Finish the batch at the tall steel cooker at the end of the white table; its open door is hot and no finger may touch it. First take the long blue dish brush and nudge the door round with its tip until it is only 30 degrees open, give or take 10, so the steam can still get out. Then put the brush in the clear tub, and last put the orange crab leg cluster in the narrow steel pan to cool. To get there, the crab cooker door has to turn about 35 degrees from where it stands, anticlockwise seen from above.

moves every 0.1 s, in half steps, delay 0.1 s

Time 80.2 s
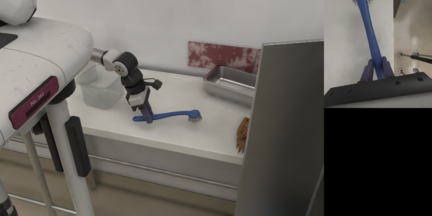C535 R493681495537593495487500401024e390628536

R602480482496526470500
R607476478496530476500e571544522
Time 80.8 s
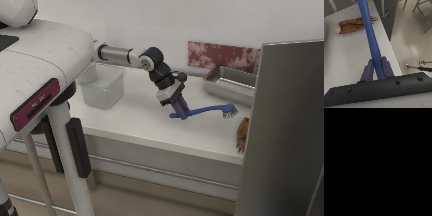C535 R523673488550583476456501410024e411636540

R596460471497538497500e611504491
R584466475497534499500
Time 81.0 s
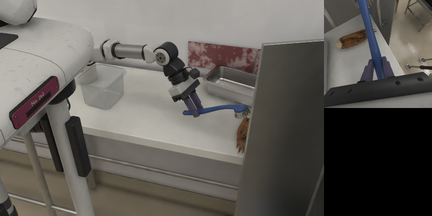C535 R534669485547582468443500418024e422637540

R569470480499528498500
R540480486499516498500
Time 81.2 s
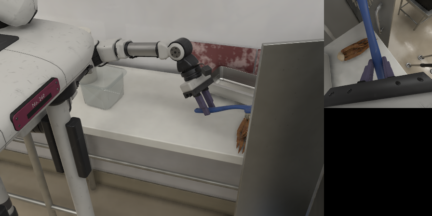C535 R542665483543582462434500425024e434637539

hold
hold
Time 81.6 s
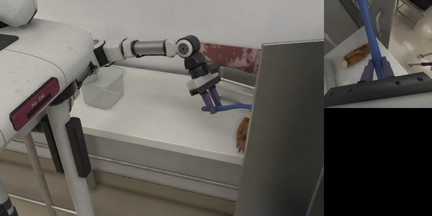C535 R545663482541582460431500428024e440637537

R500500500
R502500493
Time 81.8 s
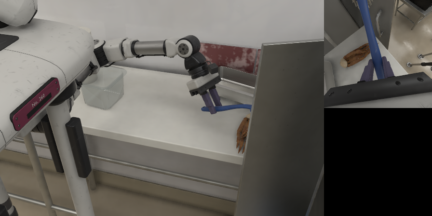C535 R545663482541582460431500428024e440637537

R507500478
R511500464
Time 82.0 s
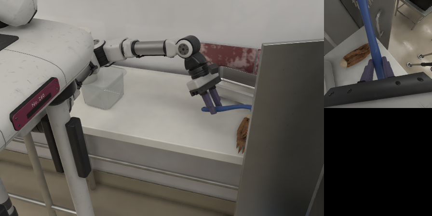C535 R546664480541582460431500428024e441636537

R511500460
R509500459
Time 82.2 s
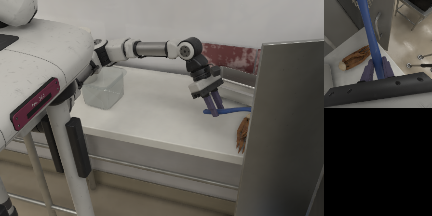C535 R547664476541582460431500428024e443635536

R509500459
R509500459
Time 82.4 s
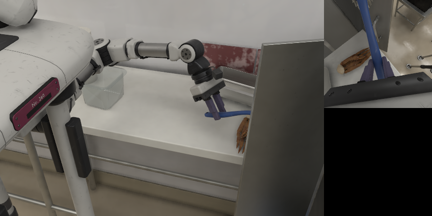C535 R548664473541582460431500428024e445635536

R509500459
R506500458
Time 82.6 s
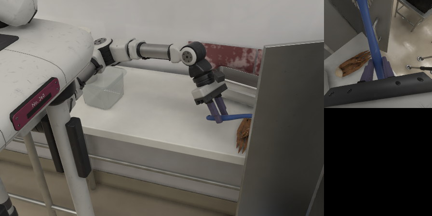C535 R549664467541582460431500428024e448634534

R506498458
R509498459
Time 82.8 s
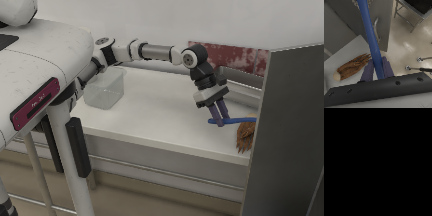C535 R549664464541582460431500428024e449633534

R511500458
R511500460
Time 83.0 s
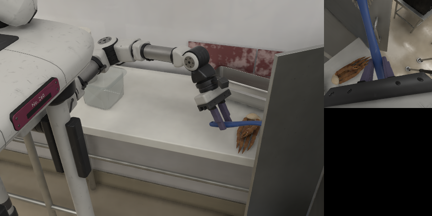C535 R551664459541582460431500428024e453632532

R514500461
R517498462
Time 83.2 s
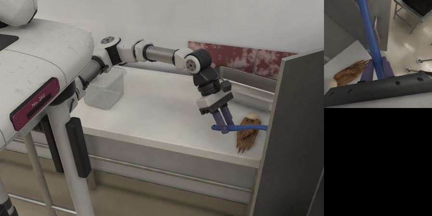C535 R552664455541582460431500428024e456631530

R517498462
R517498464
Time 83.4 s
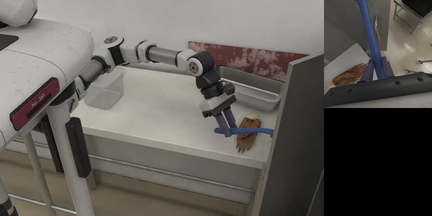C535 R554664451541582460431500428024e460630528

R517500469
R514500474
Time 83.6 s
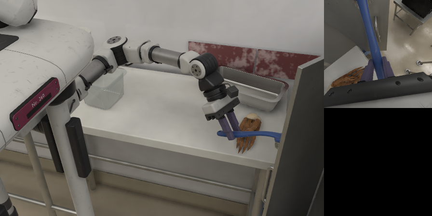C535 R555664448541582460431500428024e461629527

R513500476
R510500482
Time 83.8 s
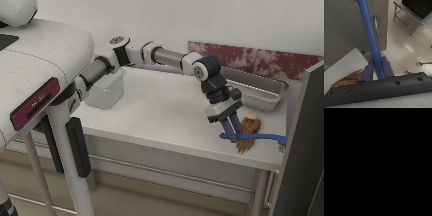C535 R557664445541582460431500428024e464629526

R507500485
R506500492
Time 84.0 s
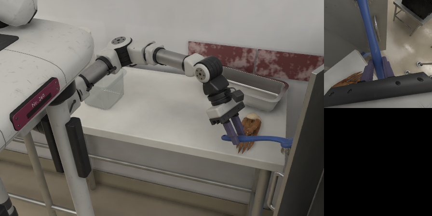C535 R558664443541582460431500428024e466629524

hold
R502498499
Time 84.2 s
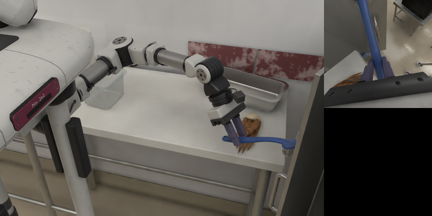C535 R558664443541582460431500428024e466628524

hold
hold
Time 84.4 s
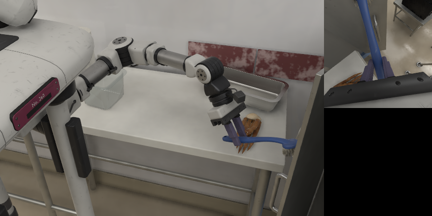C535 R558664443541582460431500428024e466628524

R473498526
R444496551499496498500
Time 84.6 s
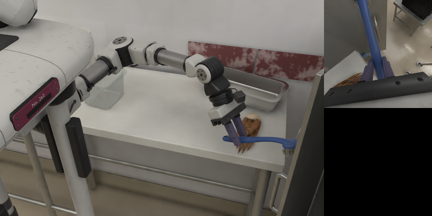C535 R558664443541582460431500428024e467628524

R420490568497490499500
R412486569497484499500
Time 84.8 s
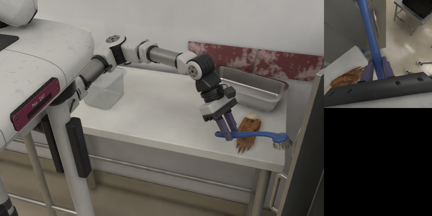C535 R551663449543581461432500427024e460629528

R407484568497480499500e386500544
R405482567497480499500e380504538
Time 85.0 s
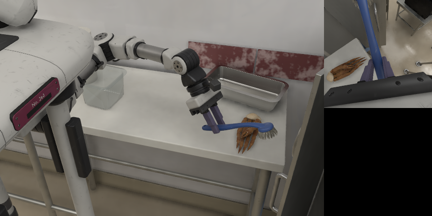C535 R541662457546581463437500422024e449628533

R405480567497478499500e376504528
R405482567497478499500
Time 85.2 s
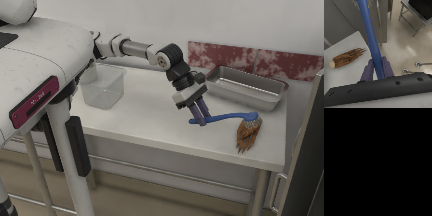C535 R529659465550580467445500417024e430629539

R404482565497478499500
R402482566496478499500
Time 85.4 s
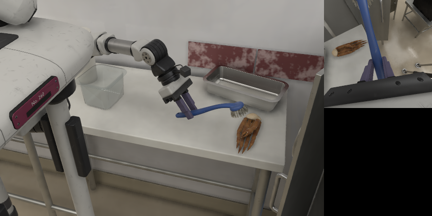C535 R519657472553579470452500412024e416630540

R403480568496478499500
R403480568497478499500
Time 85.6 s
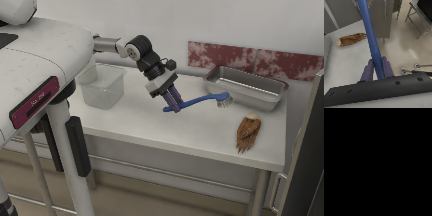C535 R509655479556578474459499409024e402632539

R402482566500476500500
R402484566499476503500
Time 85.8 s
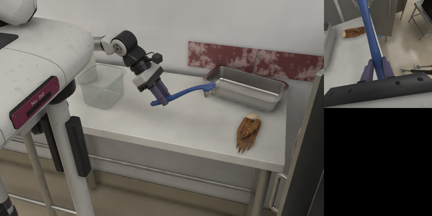C535 R502654484558578477465499407024e394633538

R400486565499478504500e383528450
R398486565500478506500e394528444
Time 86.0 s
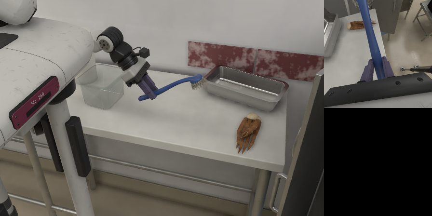C535 R489652493559579483475499403024e375637531

R395488564501478510500
R395488562503478514500
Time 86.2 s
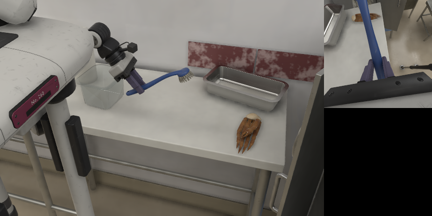C535 R481651498559580487481499402024e369639528

R394492560501478516500
R392490561500476519500
